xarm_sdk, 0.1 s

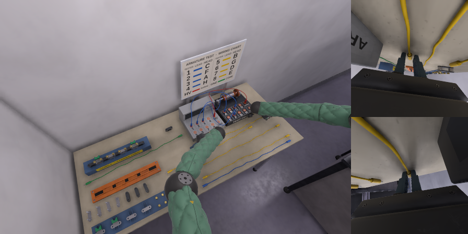R 727 -773 816, -16 -69 -70, 98 -22 0, 11. L 797 -153 816, 22 67 -71, -95 32 0, 21. Base. Camera 439 153 1867, 50 -27 -82, -53 -85 -4
right.set_servo_cartesian([727.1, -772.6, 815.5, 180.0, 45.4, 77.3])
right.set_gripper_position(81)
left.set_servo_cartesian([797.2, -153.3, 815.6, 180.0, 45.1, -108.4])
left.set_gripper_position(160)
base.move(0.0, 0.0, 0.0)

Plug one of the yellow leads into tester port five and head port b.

right.set_servo_cartesian([727.2, -772.7, 814.2, 179.9, 45.3, 77.2])
right.set_gripper_position(0)
left.set_servo_cartesian([797.0, -153.1, 813.8, 179.9, 44.8, -108.5])
left.set_gripper_position(31)
base.move(0.2, -0.1, 0.0)
